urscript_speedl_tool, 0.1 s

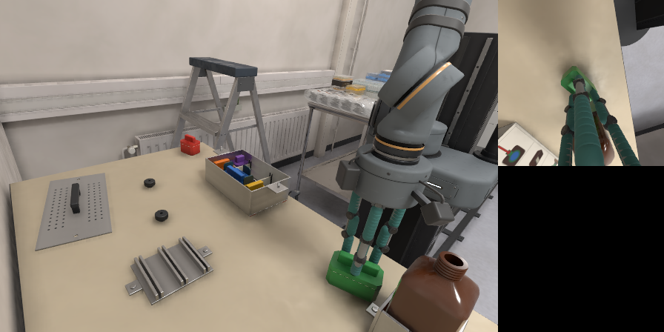R 221 344 353, 0 100 0, 49 0 87, 40. Base. Camera 409, 3 45 89, 100 -7 0

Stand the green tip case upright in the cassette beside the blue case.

speedl(in_tool([0.000, 0.001, 0.008, 0.00, 0.00, 0.00]), a=5)
rq_move(175)
set_base([0.000, 0.000, 0.00])
